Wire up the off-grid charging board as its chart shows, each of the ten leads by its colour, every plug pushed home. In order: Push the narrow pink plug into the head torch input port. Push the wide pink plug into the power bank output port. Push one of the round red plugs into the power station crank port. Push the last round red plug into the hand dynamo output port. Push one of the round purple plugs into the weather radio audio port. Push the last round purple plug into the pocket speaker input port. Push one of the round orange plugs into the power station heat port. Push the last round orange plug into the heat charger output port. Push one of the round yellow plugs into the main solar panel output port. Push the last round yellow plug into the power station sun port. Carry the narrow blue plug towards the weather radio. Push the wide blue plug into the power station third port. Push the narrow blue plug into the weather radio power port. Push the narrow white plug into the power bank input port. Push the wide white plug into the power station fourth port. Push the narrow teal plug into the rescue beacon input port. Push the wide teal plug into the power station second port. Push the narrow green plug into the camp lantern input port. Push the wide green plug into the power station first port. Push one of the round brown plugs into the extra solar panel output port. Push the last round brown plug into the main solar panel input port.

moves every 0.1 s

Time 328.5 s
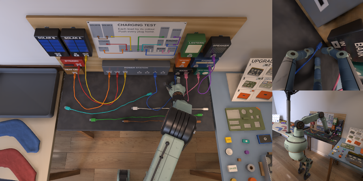C569 R566773368512559580591460516025t500480646i518511646m482510646e537660281

R500505501
R500503500t500504500i496498500
R500502500t500504500i496498500m503497500
R500502500t500504500i496498500m503497500
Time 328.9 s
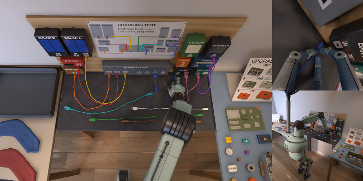C569 R565774368512559580591460516014t500487646i514508646m487508646e537661281

R500502500i496498500m503497500
R500502500t500503500i496498500m503497500
Rt500503501i496498500m503497501
R500501500t500503501i496497500m503498501
